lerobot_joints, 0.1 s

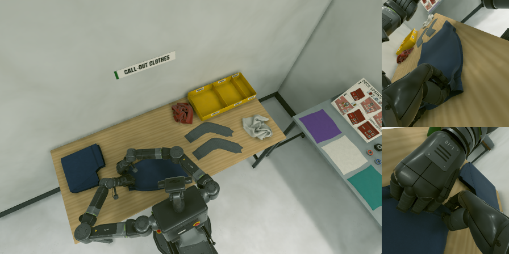R joints 93 -11 -88 56 97 -59 -27, 495 222 16, 0 -7 -100, 0 100 -7, 0, tips 17 47 119, 20 61 125, 4 59 124, -13 58 122, -28 59 109. L joints 90 72 -90 115 119 -58 -59, 392 222 16, 1 -7 -100, 1 100 -7, 0, tips 14 -43 121, 21 -56 123, 4 -57 123, -13 -57 122, -28 -59 109. Torso joints 186. Base. Camera -162 100 1736, 40 -25 -88, -46 -89 4
{"right_j1.pos": 92.9, "right_j2.pos": -11.0, "right_j3.pos": -87.6, "right_j4.pos": 55.7, "right_j5.pos": 97.3, "right_j6.pos": -59.5, "right_j7.pos": -27.2, "right_grip.pos": 0, "right_thumb_x.pos": 16.7, "right_thumb_y.pos": 47.2, "right_thumb_z.pos": 119.3, "right_index_x.pos": 20.1, "right_index_y.pos": 61.0, "right_index_z.pos": 124.8, "right_middle_x.pos": 4.0, "right_middle_y.pos": 58.6, "right_middle_z.pos": 124.0, "right_ring_x.pos": -12.5, "right_ring_y.pos": 58.0, "right_ring_z.pos": 122.3, "right_little_x.pos": -28.0, "right_little_y.pos": 58.9, "right_little_z.pos": 109.3, "left_j1.pos": 90.5, "left_j2.pos": 72.2, "left_j3.pos": -90.0, "left_j4.pos": 115.0, "left_j5.pos": 118.6, "left_j6.pos": -58.0, "left_j7.pos": -59.4, "left_grip.pos": 0, "left_thumb_x.pos": 14.3, "left_thumb_y.pos": -42.6, "left_thumb_z.pos": 120.7, "left_index_x.pos": 20.8, "left_index_y.pos": -56.2, "left_index_z.pos": 123.0, "left_middle_x.pos": 4.3, "left_middle_y.pos": -56.5, "left_middle_z.pos": 122.5, "left_ring_x.pos": -12.7, "left_ring_y.pos": -57.2, "left_ring_z.pos": 121.7, "left_little_x.pos": -28.0, "left_little_y.pos": -59.2, "left_little_z.pos": 109.1, "t1.pos": 185.8, "forward.pos": 0.0, "left.pos": 0.0, "turn_left.pos": 0.0}

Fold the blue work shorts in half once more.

{"right_j1.pos": 92.8, "right_j2.pos": -10.4, "right_j3.pos": -87.7, "right_j4.pos": 56.3, "right_j5.pos": 97.1, "right_j6.pos": -59.6, "right_j7.pos": -27.1, "right_grip.pos": 0, "right_thumb_x.pos": 19.7, "right_thumb_y.pos": 69.5, "right_thumb_z.pos": 106.5, "right_index_x.pos": 19.5, "right_index_y.pos": 40.8, "right_index_z.pos": 116.7, "right_middle_x.pos": 5.0, "right_middle_y.pos": 49.6, "right_middle_z.pos": 120.9, "right_ring_x.pos": -12.5, "right_ring_y.pos": 55.0, "right_ring_z.pos": 121.3, "right_little_x.pos": -27.9, "right_little_y.pos": 58.0, "right_little_z.pos": 109.3, "left_j1.pos": 90.2, "left_j2.pos": 71.8, "left_j3.pos": -90.4, "left_j4.pos": 115.2, "left_j5.pos": 118.0, "left_j6.pos": -57.7, "left_j7.pos": -58.9, "left_grip.pos": 0, "left_thumb_x.pos": 19.5, "left_thumb_y.pos": -70.5, "left_thumb_z.pos": 105.7, "left_index_x.pos": 20.2, "left_index_y.pos": -41.0, "left_index_z.pos": 116.8, "left_middle_x.pos": 4.4, "left_middle_y.pos": -51.0, "left_middle_z.pos": 120.5, "left_ring_x.pos": -12.2, "left_ring_y.pos": -56.0, "left_ring_z.pos": 121.7, "left_little_x.pos": -27.0, "left_little_y.pos": -57.2, "left_little_z.pos": 109.1, "t1.pos": 185.2, "forward.pos": 0.0, "left.pos": -0.1, "turn_left.pos": 0.0}
